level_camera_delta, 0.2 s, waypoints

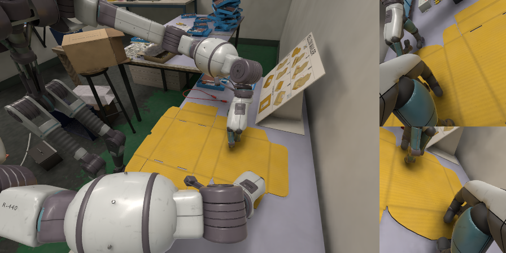R 134 532 218, 8 99 6, 77 -10 63, 17, tips 23 31 133, 25 84 135, 9 54 93. L 141 515 456, 2 100 8, 18 -8 98, 30, tips 22 -22 152, 23 -90 147, 9 -56 78. Base. Camera 533, -4 70 72, 100 5 0

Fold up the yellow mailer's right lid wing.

R504500506501500500498t503502500i500500500m500500500 L499521502498501501501t500499500i500497501m500501501 B500500500
